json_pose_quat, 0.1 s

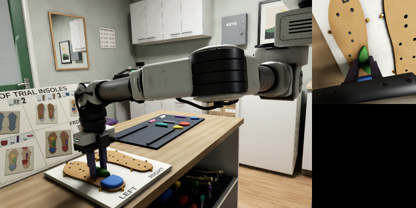R 640 359 36, 0 1 -100, -2 -100 -1, 26. Base. Camera 137 709 327, 61 -77 -18, -79 -61 -5
{"arm": {"position": [0.640, 0.359, 0.036], "rotation": [0.005, -1.000, 0.008, 0.000], "gripper": 0.026}, "base": [0.000, 0.000, 0.000]}

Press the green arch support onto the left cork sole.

{"arm": {"position": [0.640, 0.359, 0.040], "rotation": [0.006, -1.000, 0.009, 0.000], "gripper": 0.014}}
